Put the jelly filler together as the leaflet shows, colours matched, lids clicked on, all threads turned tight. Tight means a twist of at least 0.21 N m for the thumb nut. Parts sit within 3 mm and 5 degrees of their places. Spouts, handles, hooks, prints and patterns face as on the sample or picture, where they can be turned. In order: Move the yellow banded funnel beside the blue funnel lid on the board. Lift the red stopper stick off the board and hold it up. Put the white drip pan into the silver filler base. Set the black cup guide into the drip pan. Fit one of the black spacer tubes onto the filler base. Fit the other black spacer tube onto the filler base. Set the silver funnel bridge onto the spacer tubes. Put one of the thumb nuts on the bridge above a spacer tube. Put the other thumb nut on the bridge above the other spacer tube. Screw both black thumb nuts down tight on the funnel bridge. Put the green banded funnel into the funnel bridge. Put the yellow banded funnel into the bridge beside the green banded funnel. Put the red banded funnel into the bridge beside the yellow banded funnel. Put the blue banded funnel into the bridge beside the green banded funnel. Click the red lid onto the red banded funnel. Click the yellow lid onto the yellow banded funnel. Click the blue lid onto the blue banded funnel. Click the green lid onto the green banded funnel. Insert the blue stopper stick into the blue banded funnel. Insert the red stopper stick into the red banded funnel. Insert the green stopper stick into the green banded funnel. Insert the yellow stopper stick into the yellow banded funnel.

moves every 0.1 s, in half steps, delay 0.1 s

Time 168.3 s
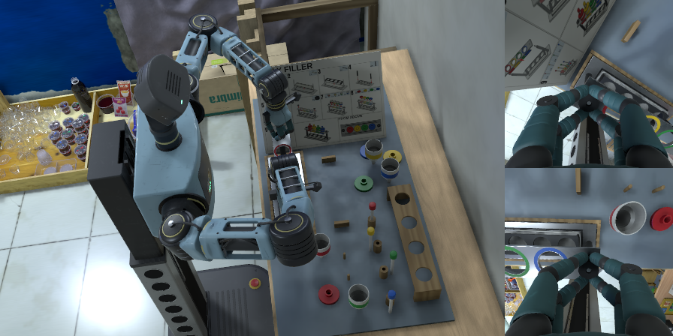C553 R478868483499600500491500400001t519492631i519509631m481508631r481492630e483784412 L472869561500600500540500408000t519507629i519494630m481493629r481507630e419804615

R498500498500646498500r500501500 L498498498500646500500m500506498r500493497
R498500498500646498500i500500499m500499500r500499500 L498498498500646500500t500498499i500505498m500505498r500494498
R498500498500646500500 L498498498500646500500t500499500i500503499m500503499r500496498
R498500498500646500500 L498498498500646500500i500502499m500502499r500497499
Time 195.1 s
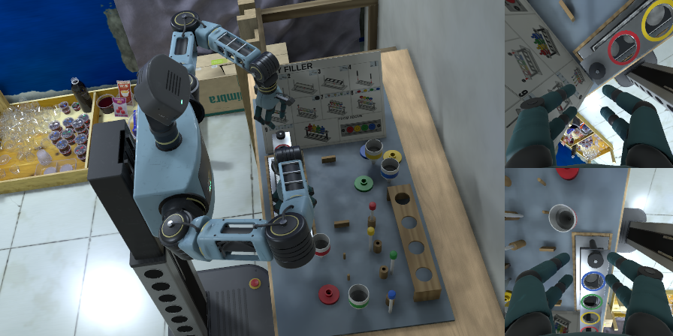C553 R485860477499600500401499483056t518464631i519536631m481536631r481464631e480782406 L466854573500600500443500418036t518526631i519474631m481474631r481526631e404800616

R574508383500474500500 L484448563500498500500
R576512381500474500500e452518409 L489462547
R576512381500472498500e451518421 L492476530
R576512379500472498500e451518429
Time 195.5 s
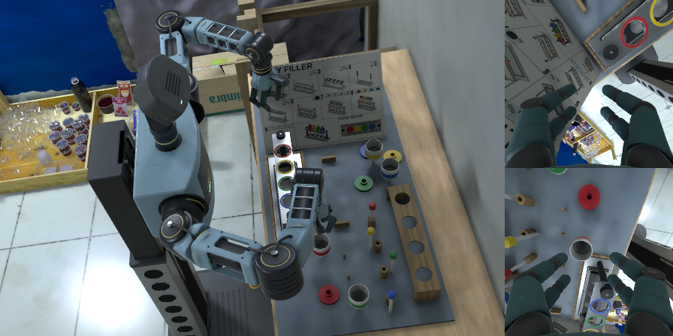C553 R496861461499600501404499471058t518463631i519537631m481537631r481464631e473785391 L465849580500600499443499418036t518526631i519474631m481473631r481526631e396798615

R576512379498472498500
R576512379498472498500
R576512379498474498500
R576512379498474498500
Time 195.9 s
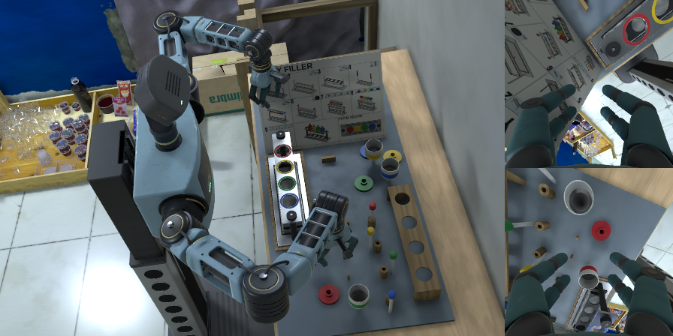C553 R510863440499600501411500455058t518463631i519537631m481537631r481464631e466789381 L465848581500600500443500418036t518526631i519474631m481473631r481526631e396798615

R570518390498476498500
R558532408498478498500
R541544433498484498500
R523548459
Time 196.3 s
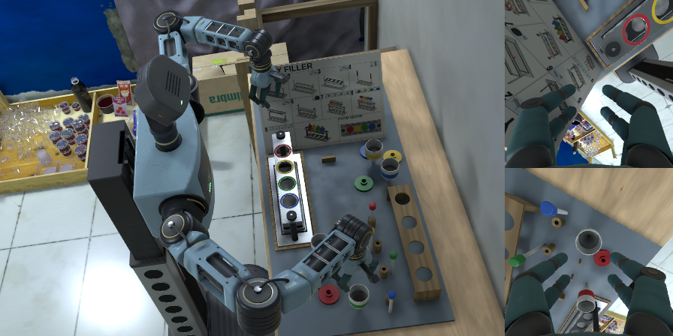C553 R519867427499600501416500446058t518463631i519537631m481537631r481464631e463792378 L465848581500600500443500418036t518526631i519474631m481473631r481526631e396798615

R509542481
R503532492
R500520498
hold
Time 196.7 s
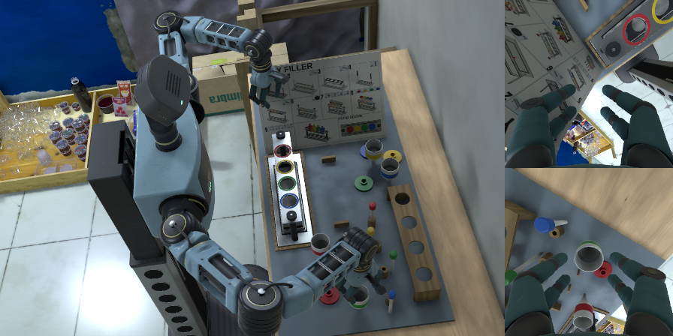C553 R520873425500600500417500444058t518463631i519537631m481537631r481464631e464795378 L465848581500600500443500418036t518526631i519474631m481473631r481526631e396798615

R498504500
hold
hold
hold
hold
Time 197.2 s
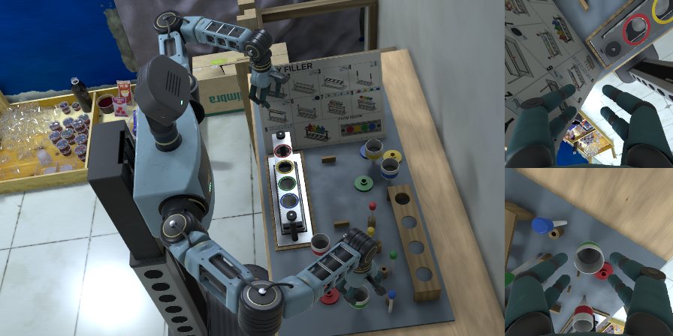C553 R520874425500600500417500444058t518463631i519537631m481537631r481464631e464795378 L465848581500600500443500418036t518526631i519474631m481473631r481526631e396798615

hold
hold
R498500500
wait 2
R498510502e504496504
R496522502500498500500
R496538504
R496548502
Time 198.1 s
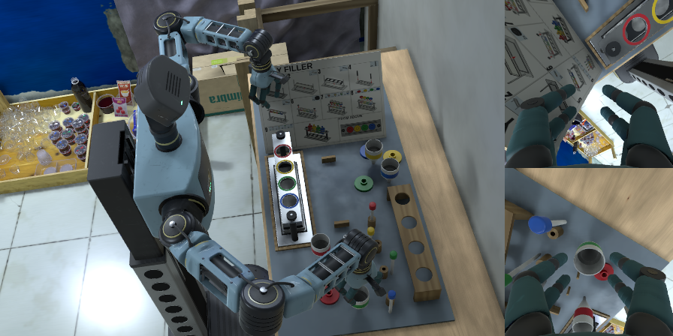C553 R520878425500600500417500444058t518463631i519537631m481537631r481464631e465795379 L465848581500600500443500418036t518526631i519474631m481473631r481526631e396798615

R496548502
R496542500
R498528500
R498518500
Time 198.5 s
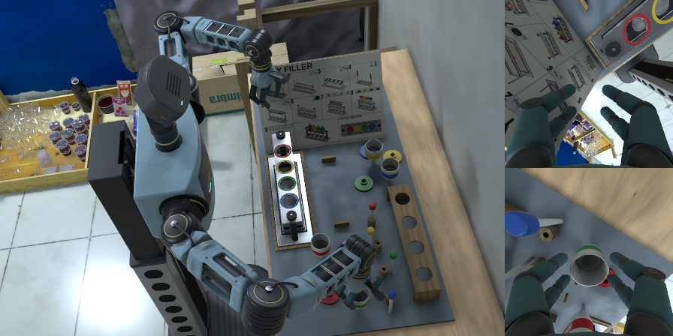C553 R520884426500600500417500444058t518463631i519537631m481537631r481464631e466797380 L465848581500600500443500418036t518526631i519474631m481473631r481526631e396798615

R498510500
hold
hold
Rt500506500i500494500m500494500r500506500
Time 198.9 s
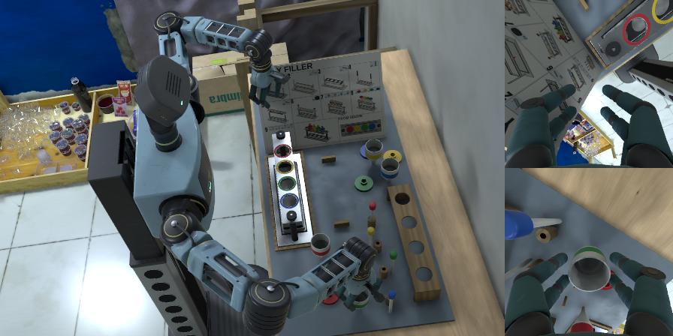C553 R520885426500600500417500444058t518463631i519537631m481537631r481464631e467798380 L465848581500600500443500418036t518526631i519474631m481473631r481526631e396798615

Rt500512500i500488500m500488500r500512500
Rt500503500i500498500m500498500r500502500
Rt500504500i500493499m500493499r500507499
Rt500508498i500487497m500487497r500513497
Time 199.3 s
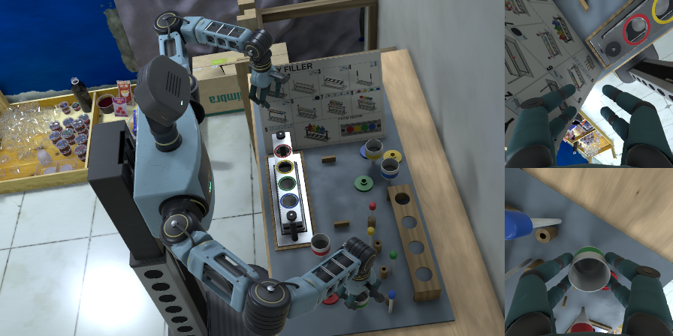C553 R520885426500600500417500444044t518470631i519530631m481530631r481470631e467798380 L465848581500600500443500418036t518526631i519474631m481473631r481526631e396798615

Ri500486497m500486497r500514497
hold
Rt500507499
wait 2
R498482500t500508498i500488497m500488497r500512497 L512502495t500511501i500489500m500489500r500511501
R498460500i500487497m500487497 L529506488500502500500
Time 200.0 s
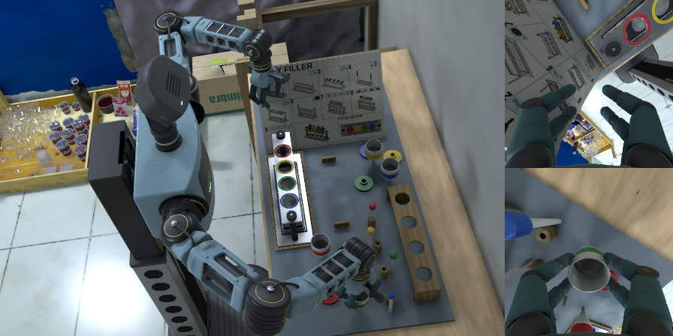C553 R520885426500600500417500444038t519473631i519527631m481527631r481474630e467798380 L465848581500600500443500417040t518528631i519472631m481472631r481527631e396799615

R496428504 L560514476t500509500r500510500
R493404514500502500500 L586520466500504500500
R482394533500506500500e490458497 L607524457
R470396558500510502500 L619528452502504498500
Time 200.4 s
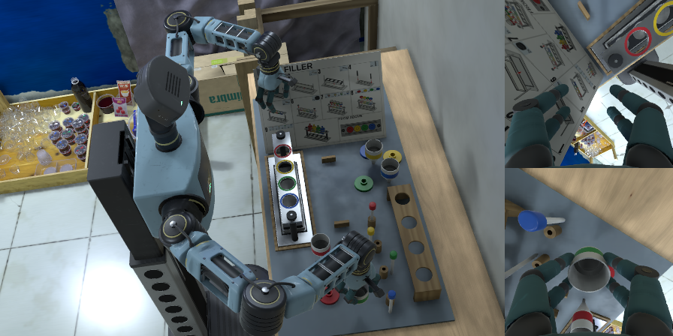C553 R519874427501600500417501444038t519473630i519527631m481527631r481474630e464794379 L475850578499600500442499418057t518537631i519464631m481463631r481537631e412801616

R456412587500514502500 L626528448500504498500e642518475
R445430609500518502500 L626530448500506498500e637518463
R438446622500520500500 L628528448
R433456630500522500500 L628530448502506496500
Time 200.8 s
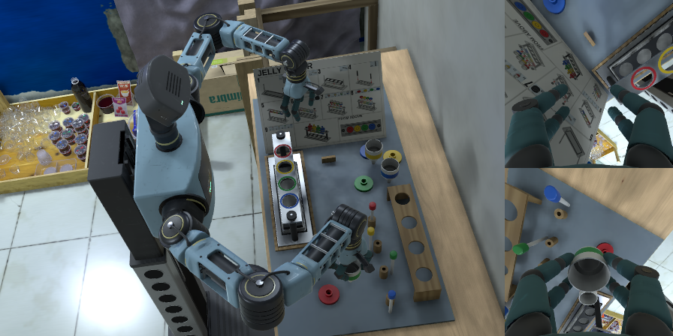C553 R513861440500600500413500451038t519473630i519527631m481527631r481474630e467787383 L495855570499600500441499420058t518537631i519463631m481463631r481537631e434804611

R431462632502522500500 L628530448
R431464634502522502500 L628530448500506496500
R431464634502522502500 L628528448
R431464636502522502500 L628528448500506496500
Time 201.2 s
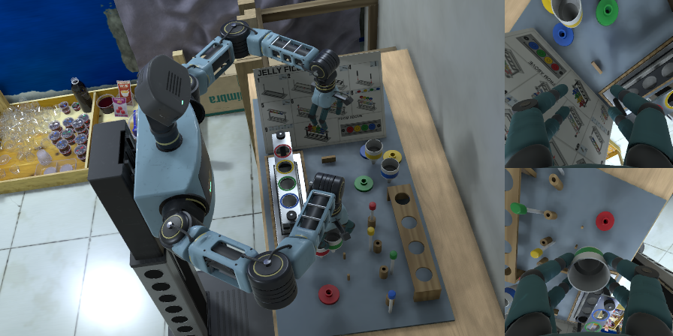C553 R501854463500600500407500463038t519473630i519527631m481527631r481474630e474782394 L518860562499600500438499422058t518537631i519463631m481463631r481537631e452807600

R429462636502524500500e541464605 L626530448
R429462636502524500500e535462613 L624530448502504496500
R429464636502524500500e528464618 L609536455502504496500
R429464636502522502500e520470622 L591540462
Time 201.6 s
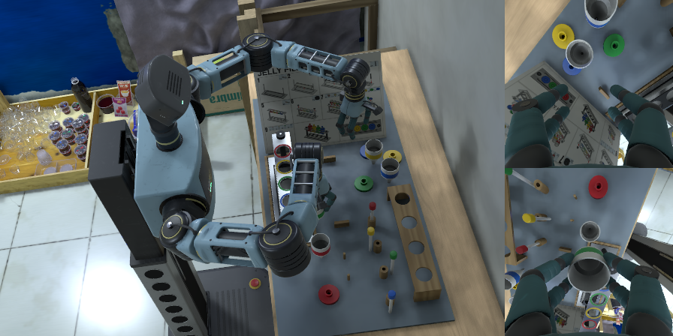C553 R492849482501600499404501474038t519473630i519527631m481527631r481474630e480776411 L535865555499600500437499423058t518537631i519463631m481463631r481537631e467809583

R429464636502522502500 L560544474
R431466634502522502500 L531544486500502496500
R436482622502520500500 L510536495
R445502605504518500500 L502526500
